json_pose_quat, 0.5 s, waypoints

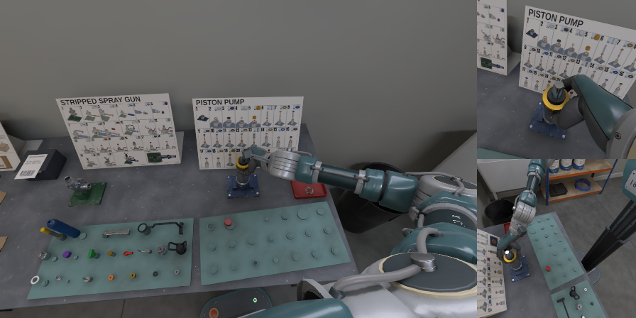R 511 -145 148, 10 46 -88, 97 -25 -2, 37, tips 15 20 124, 24 72 125, 5 73 125, -10 43 56, -22 42 51. Base. Head -15 55. Camera 123 -23 783, 55 -15 -82, -26 -97 0
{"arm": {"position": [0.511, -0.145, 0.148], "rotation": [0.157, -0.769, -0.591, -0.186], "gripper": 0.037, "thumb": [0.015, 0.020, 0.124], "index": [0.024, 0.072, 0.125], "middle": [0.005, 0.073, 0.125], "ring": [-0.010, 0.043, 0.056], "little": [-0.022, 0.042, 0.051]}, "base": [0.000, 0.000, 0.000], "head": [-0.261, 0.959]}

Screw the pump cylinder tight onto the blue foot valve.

{"arm": {"position": [0.510, -0.144, 0.147], "rotation": [0.042, -0.959, -0.146, -0.240], "gripper": 0.022, "thumb": [0.019, 0.064, 0.105], "index": [0.021, 0.050, 0.118], "middle": [0.006, 0.051, 0.116]}, "head": [-0.260, 0.959]}
